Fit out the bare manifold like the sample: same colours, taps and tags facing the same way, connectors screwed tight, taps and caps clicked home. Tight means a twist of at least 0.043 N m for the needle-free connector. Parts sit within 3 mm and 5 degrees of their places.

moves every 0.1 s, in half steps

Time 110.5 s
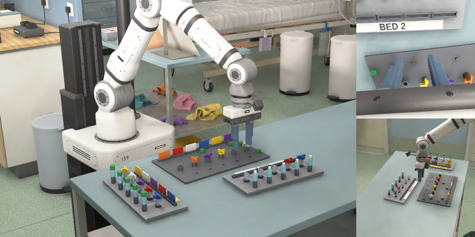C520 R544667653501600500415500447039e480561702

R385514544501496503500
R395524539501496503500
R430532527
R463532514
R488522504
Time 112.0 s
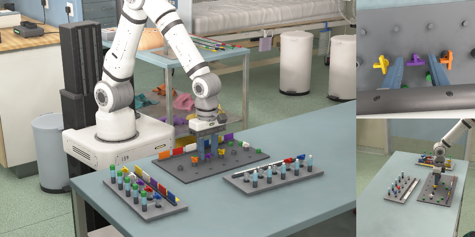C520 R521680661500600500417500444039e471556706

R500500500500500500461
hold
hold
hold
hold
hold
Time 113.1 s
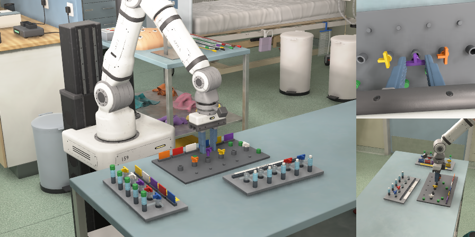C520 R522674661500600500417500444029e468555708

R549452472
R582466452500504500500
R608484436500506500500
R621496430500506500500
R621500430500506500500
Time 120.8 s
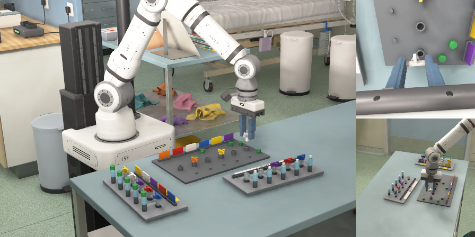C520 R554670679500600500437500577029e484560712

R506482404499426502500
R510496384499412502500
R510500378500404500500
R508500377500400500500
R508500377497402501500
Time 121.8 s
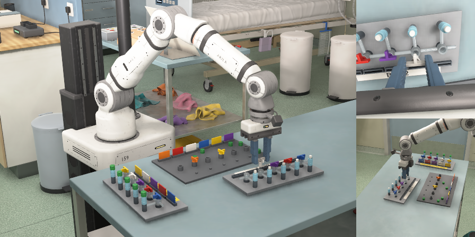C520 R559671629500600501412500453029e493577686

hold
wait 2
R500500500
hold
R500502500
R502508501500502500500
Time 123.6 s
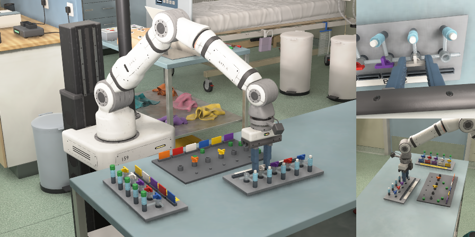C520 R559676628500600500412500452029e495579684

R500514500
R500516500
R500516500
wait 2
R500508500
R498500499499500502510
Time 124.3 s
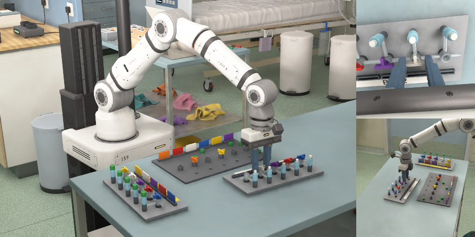C520 R559677628500600500412500452029e495579684

hold
R498498499
hold
hold
hold
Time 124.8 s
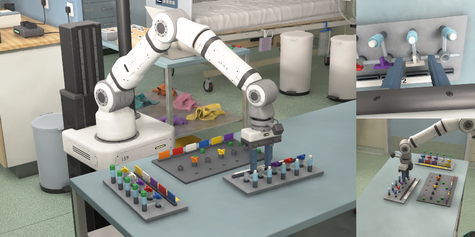C520 R558676628500600500412500452039e495579685

R500496500
R500484500
R499468502500498500500
R492460514500484500500
R482462532500464500500
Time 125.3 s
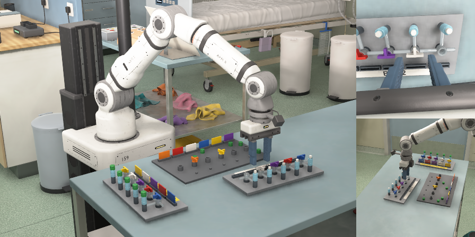C520 R557670630500600500417500445039e493577686

R464474555500438500500
R453486574500414500500
R447494585500402500500
R443498588501396503500
R443500589501394503500
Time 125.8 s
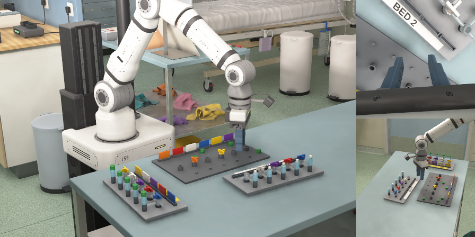C520 R544667650500600500485500401039e482563699

R443502588499396502500
R447512583500404500500
R454522570502418501500
R470532546501444503500
R487532523499472502500
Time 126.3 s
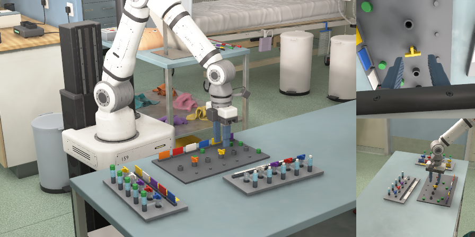C520 R532673668500600500553500415039e472556710

R496522509500490500500
hold
R498500499
hold
R500502500
R498510499
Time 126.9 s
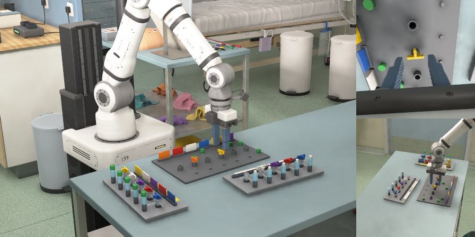C520 R532674668500600500555500417039e473556710

R498518499
R498524499
R500524500
R500516500
R500508500
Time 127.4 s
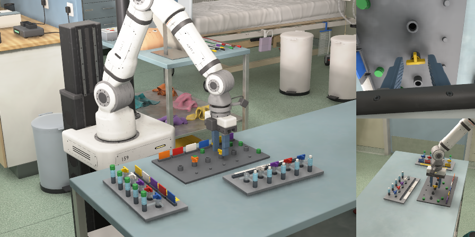C520 R532680668500600500555500417039e476557708

hold
hold
R500500500500502500461
hold
R500500500500500500500
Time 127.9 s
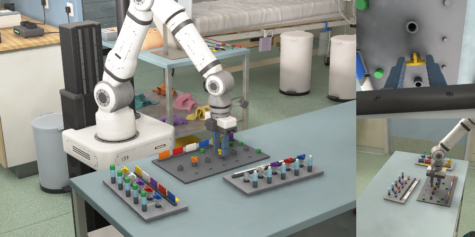C520 R532680668500600500554500416030e476558707

hold
hold
hold
R500492500
R500484500
R500472500
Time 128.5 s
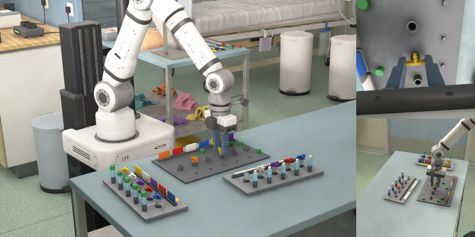C520 R532678668500600500555500416029e475557708

R501464498500502500500
R506456485500514500500
R510454468500532500500
R518468441500560500500
R527484418500584500500
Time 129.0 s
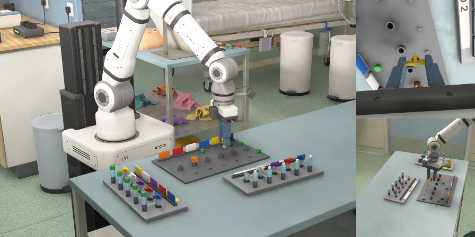C520 R535668659500600500524500403029e473556708

R532496405500598500500
R531498401500602500500
R531500401501602498500
R531502401499600497500
R530506409498594499500
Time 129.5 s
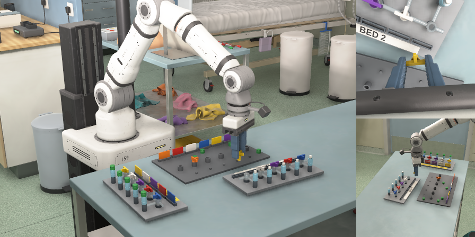C520 R544668633500600500437500422029e483567692

R526510420498582499500
R519516445500558500500
R509518469500534500500
R504512489498514499500
hold
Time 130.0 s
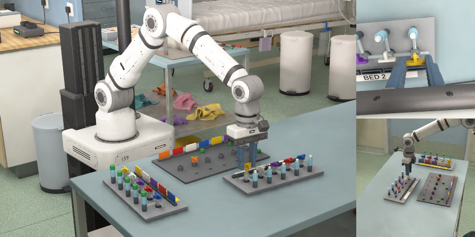C520 R548672622500600500413500452029e488575683

hold
R500498500500500500500
R500500500
R499506502
R499512502500502500500
R499512502
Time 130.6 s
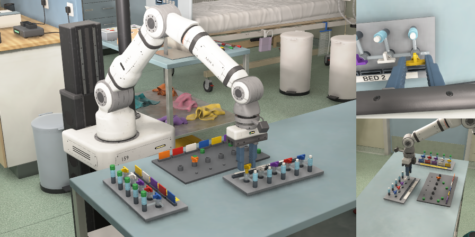C520 R548673623500600500412500452029e488575683

R499510502
R500506500
hold
hold
hold
R500506500
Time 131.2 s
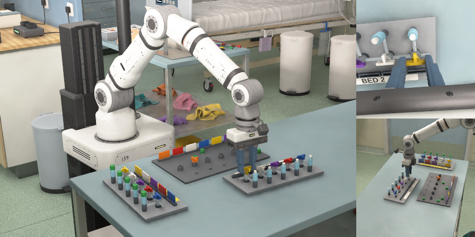C520 R548674623500600500412500452029e489576683

R500512500
R500516500
R499514502
R499514502
R500514500
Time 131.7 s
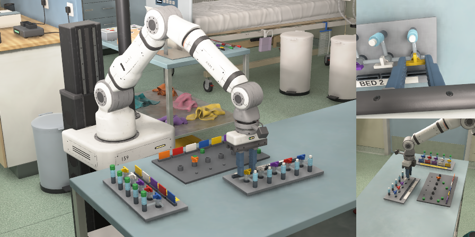C520 R548677623500600499412500452029e489576683

R500516500
hold
hold
R500508500
R500500500502500501510
hold
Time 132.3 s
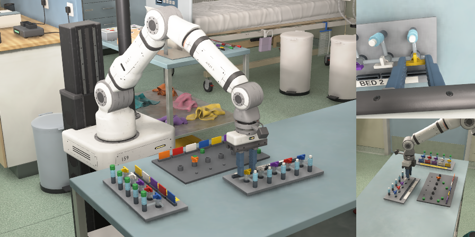C520 R548677623500600500412500452029e489576682

R500498500
hold
R500496500
R500482500
R499468504500498500476
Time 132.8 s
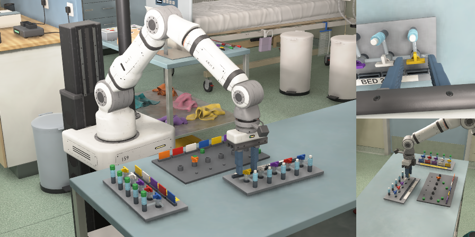C520 R548674623500600500412500452039e489576683

R491460518500488500500
R483462539500472500500
R472474568500450500500
R459486596500432500500
R453494613500420500500
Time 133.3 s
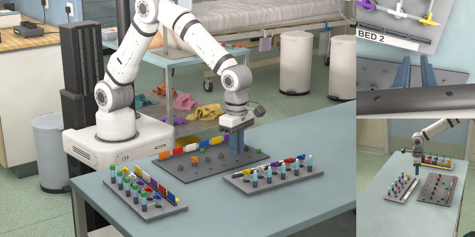C520 R540667639500600500439500420015e481565693

R450498620499416502500
R449500622499414502500
R450500620502412501500
R448500619502412501500
R449502618501414503500
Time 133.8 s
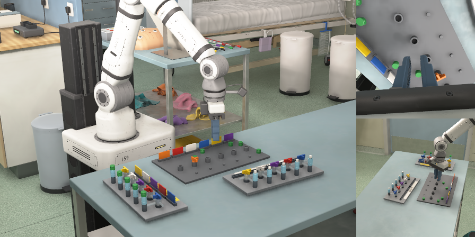C520 R526667671500600500516500401015e467553713

R455510607499422502500
R464522589500434500500
R476530557502458501500
R487530529502480501500
R496520509502492501500
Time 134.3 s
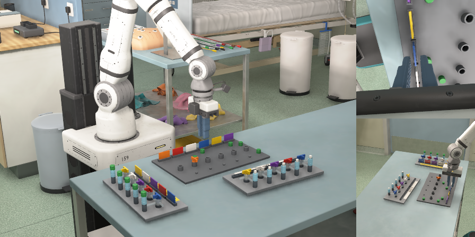C520 R519674688500600500555500417015e460550722

hold
R500500500
hold
R500500500
R500510500500502500500
R502520501
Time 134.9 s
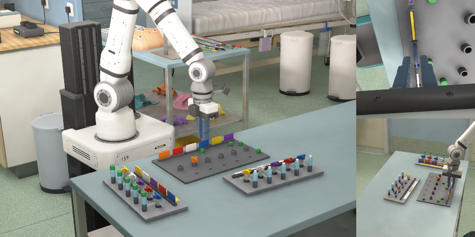C520 R519676688500600500555500416015e461550721

R502524501
R500524500
R500516500
R500508500
hold
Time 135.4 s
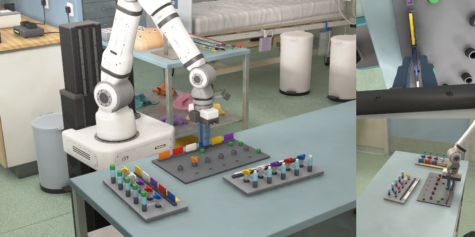C520 R519680688500600500555500416015e465551719

hold
R500500500500500500485
hold
hold
hold
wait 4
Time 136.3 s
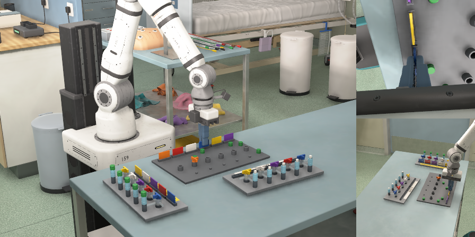C520 R519680688500600500555500416002e465551719

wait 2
R500494500
R500486500
R500478500
R503470499
R521464489500502500500
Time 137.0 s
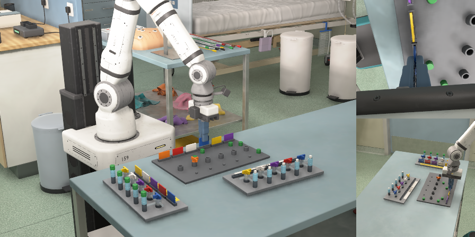C520 R519676688500600500555500416002e462550721

R543464478
R574476462500502500500
R599488448500504500500
R612496442
R614500443500502500500
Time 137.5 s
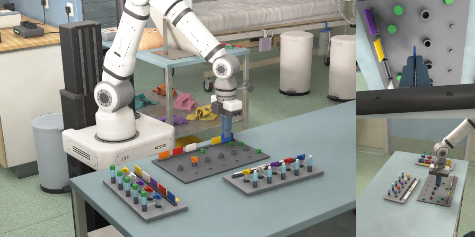C520 R540670678499600500553501415002e475555714

R613500445498504499500
R614500443499504497500
R614500443499504497500
R612502442
R609508445500502500500
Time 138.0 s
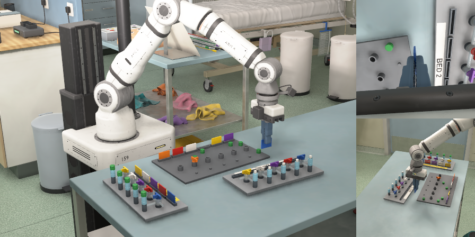C520 R571670663499600500550500413002e497571703

R598514450500504500500
R569520464
R538522480
R514514492499500497500
hold
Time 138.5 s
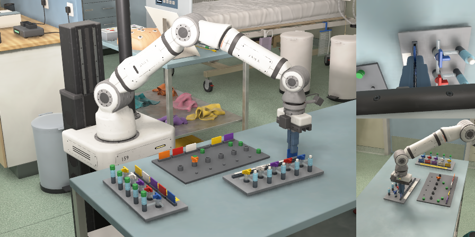C520 R587675655500600500549500413002e509585696

hold
hold
R500506500
R499510502
R499512502
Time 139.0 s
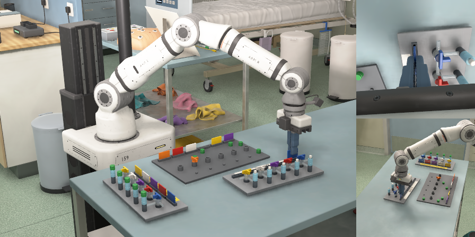C520 R586676655500600500549500413002e509585696

R499510502
hold
R498502499
hold
R500500500500502500500
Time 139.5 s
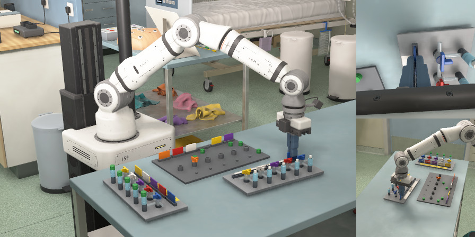C520 R586677655500600500548500412002e509585696

hold
hold
R500504500
R500508500
hold
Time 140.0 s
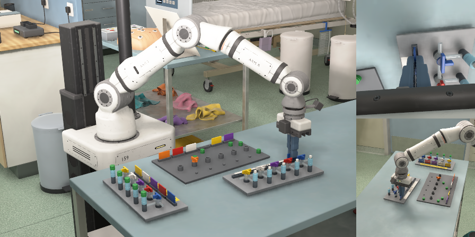C520 R586679655500600500548500412002e510586696

R500502500500500500513
hold
hold
hold
R500496500
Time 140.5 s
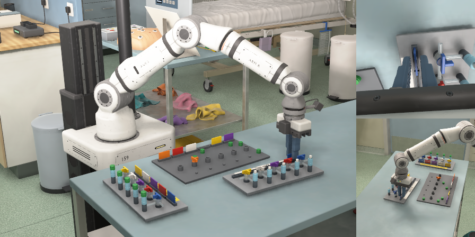C520 R586679655500600500548500412015e510586696

R500482500
R496466500
R474460505
R448462512500498500500
R416472519500496500500
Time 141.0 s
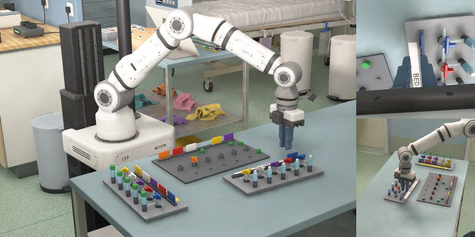C520 R579670657500600500549500413015e504579698

R389484526500496500500
R375494530
R372498528500496500500
R373500529
R373500529501496503500
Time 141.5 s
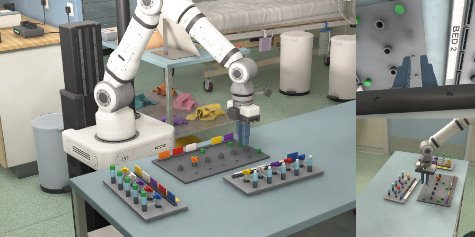C520 R546669664501600500551499414015e482561706

R373500529501496503500
R374500527
R373500529500496500500
R375500530
R381506527499496502500
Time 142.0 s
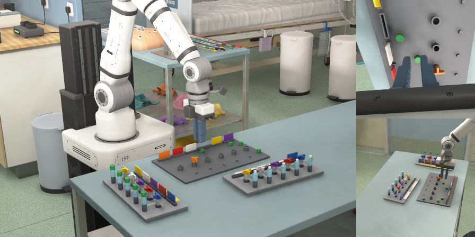C520 R512670671501600500554499416015e460551716

R390512525
R423520518501498503500
R456522509
R484516503
hold
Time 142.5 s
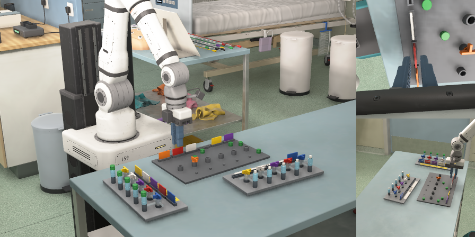C520 R497674674500600500555500417015e452549721

hold
hold
R498510499
R497520501
R500526500
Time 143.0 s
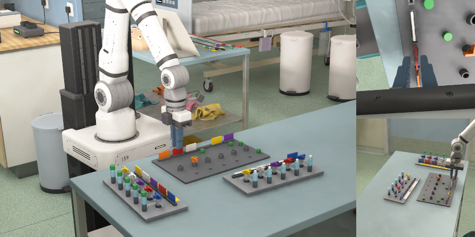C520 R497677674500600500555500417015e453549719

R502524501
R500516500
R500508500
hold
R500500500
R500498500500500500485
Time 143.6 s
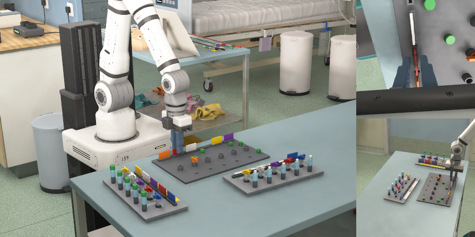C520 R497680674500600500555500417015e455550717

hold
R500500500
hold
hold
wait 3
R500494500
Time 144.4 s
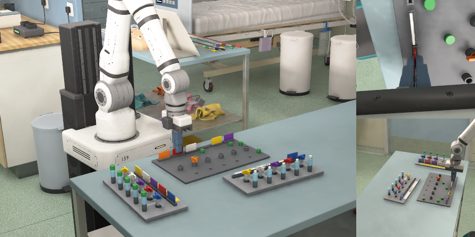C520 R497680674500600500555500417002e455550717

R500488500
R500478500
R503470497
R525464490
R554464482500502500500
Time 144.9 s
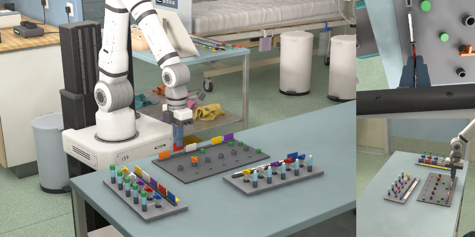C520 R499673673500600500555500417002e453549720

R588474471
R615488462500504500500
R628496457
R630500455501504498500
R628500457499504497500
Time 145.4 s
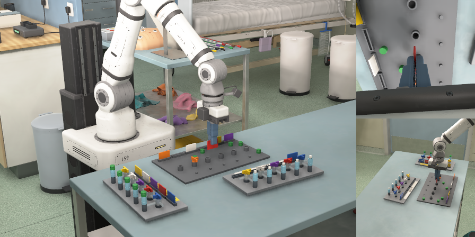C520 R529670664499600500552501415002e470555709

R628500457499504497500
R630500457
R630502457501504498500
R625508458
R616514460498504499500
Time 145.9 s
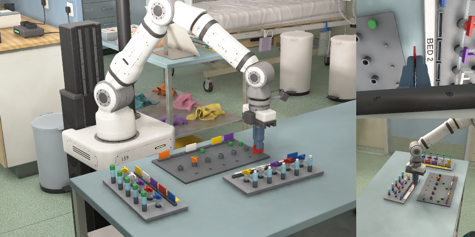C520 R563670653499600501550501413002e493570698

R583520472
R547524484
R518514492
R505504498501500498500
R500500500
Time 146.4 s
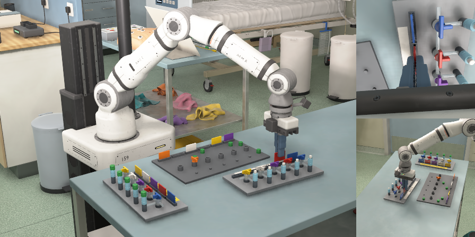C520 R576675649500600500549500413002e502579694

R498500499
hold
hold
R498504499
R498510499500502500500
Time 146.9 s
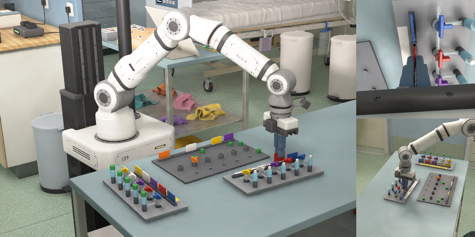C520 R575675649500600500549500413002e502580694

R500512500
R499512502
hold
hold
R500504500
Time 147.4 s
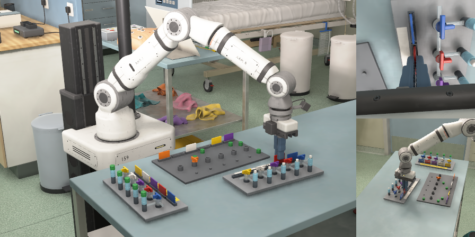C520 R575677649500600500548500412002e503580694

hold
hold
R499504502
R499504504
hold
R496504500
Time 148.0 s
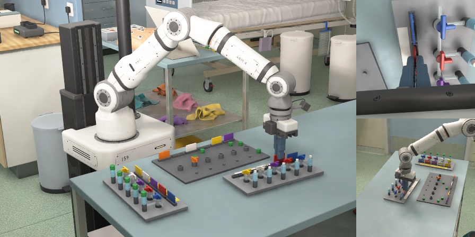C520 R575677649500600500548500412002e503580694

R496504499
R498504495
R501504496
R505504498
R506504502
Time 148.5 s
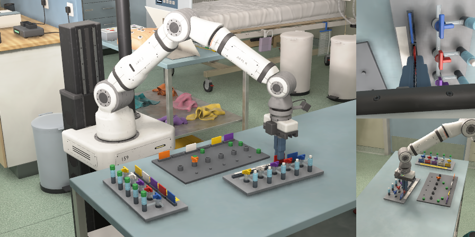C520 R575677649500600500548500412002e503580694

hold
R501504503
R497504501
hold
hold
R497504503
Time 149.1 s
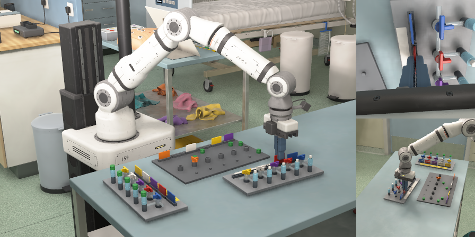C520 R576677649500600500548500412002e503580694

R494504504
R496504500
R498504495
R502504494
R505504498
